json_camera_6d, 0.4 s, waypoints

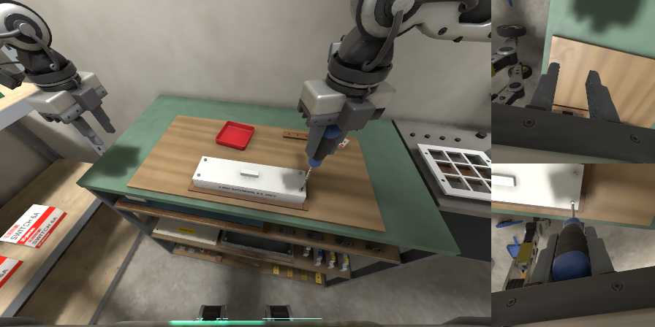R 140 -29 333, 1 64 77, 99 -12 10, 29. L -339 -70 423, 0 64 77, 19 -76 63, 33. Base. Head 0 50. Camera 450, 0 -64 -77
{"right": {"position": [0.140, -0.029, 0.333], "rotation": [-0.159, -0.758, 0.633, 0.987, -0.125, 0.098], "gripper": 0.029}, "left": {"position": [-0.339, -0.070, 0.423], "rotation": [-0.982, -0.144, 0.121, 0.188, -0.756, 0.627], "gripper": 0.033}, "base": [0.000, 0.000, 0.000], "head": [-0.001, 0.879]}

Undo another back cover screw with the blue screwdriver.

{"right": {"position": [0.139, -0.029, 0.332], "rotation": [0.674, -0.569, 0.470, 0.738, 0.517, -0.433], "gripper": 0.000}, "left": {"position": [-0.339, -0.070, 0.423], "rotation": [-0.982, -0.146, 0.118, 0.188, -0.759, 0.623], "gripper": 0.033}, "base": [0.000, 0.000, 0.000], "head": [0.005, 0.862]}
